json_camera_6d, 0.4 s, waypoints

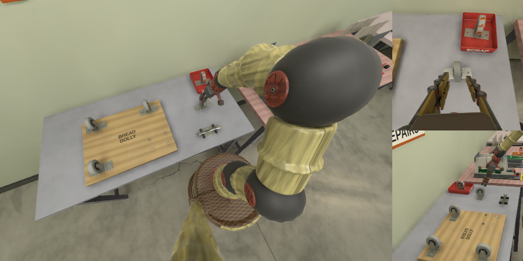R 67 -208 829, -18 5 98, 89 -41 19, 46. Camera 800, 0 -42 -91
{"arm": {"position": [0.067, -0.208, 0.829], "rotation": [-0.411, -0.911, -0.034, 0.893, -0.410, 0.185], "gripper": 0.046}}

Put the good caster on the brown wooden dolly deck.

{"arm": {"position": [0.056, -0.206, 0.879], "rotation": [-0.419, -0.908, -0.035, 0.889, -0.417, 0.188], "gripper": 0.046}}
